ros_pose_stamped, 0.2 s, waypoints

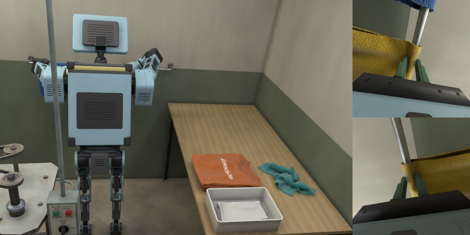R 543 -94 1119, 99 0 11, 11 0 -99, 24. L 548 79 1118, 99 -5 12, -12 0 99, 23. Base. Camera -1753 -37 1981, 86 -21 -47, -18 -98 11
right_pose: {position: {x: 0.5431, y: -0.0939, z: 1.1188}, orientation: {x: -0.471, y: 0.471, z: -0.525, w: 0.529}}
right_gripper: {position: 0.0242}
left_pose: {position: {x: 0.5477, y: 0.0787, z: 1.1178}, orientation: {x: 0.482, y: 0.458, z: 0.517, w: 0.539}}
left_gripper: {position: 0.0227}
base: {forward: 0.0000, left: 0.0000, turn_left: 0.000}

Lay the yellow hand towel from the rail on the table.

right_pose: {position: {x: 0.5431, y: -0.0938, z: 1.1194}, orientation: {x: -0.468, y: 0.471, z: -0.526, w: 0.532}}
right_gripper: {position: 0.0213}
left_pose: {position: {x: 0.5479, y: 0.0789, z: 1.1181}, orientation: {x: 0.482, y: 0.458, z: 0.517, w: 0.539}}
left_gripper: {position: 0.0197}
base: {forward: -0.0001, left: -0.0001, turn_left: 0.000}
